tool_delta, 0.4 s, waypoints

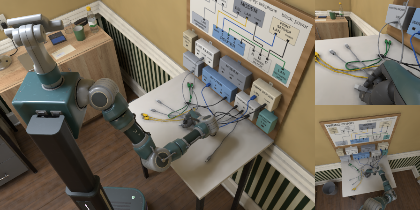R 51 1233 904, -53 85 8, 6 -5 100, 2, tips 17 34 125, 16 59 126, 7 44 74, -10 40 66, -22 39 60. Base. Camera 1248, -6 76 65, 100 8 0

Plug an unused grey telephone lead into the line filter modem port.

R499500501500500500498t501521491i504480491m500500497r500500497l501501498 B500500500
